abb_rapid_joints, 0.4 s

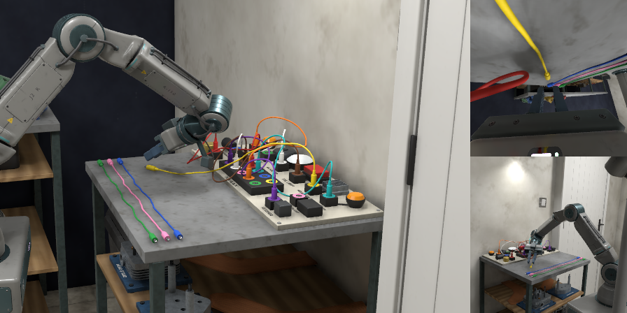R joints -20 37 -11 92 47 94 38, 469 247 43, -60 56 -58, -69 -73 0, 18. Torso joints 372. Base. Camera 314 -1588 606, 18 94 -29, 98 -19 2
MoveAbsJ [-20.3,36.6,-11.0,91.5,47.0,94.0,37.6], vmax, fine, tool0;
g_MoveTo 18.4;
Set_torso [371.6];
Set_base [0.0,0.0,0.0];

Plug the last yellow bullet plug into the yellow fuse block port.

MoveAbsJ [-20.0,38.2,-10.8,91.8,47.0,92.7,36.1], vmax, fine, tool0;
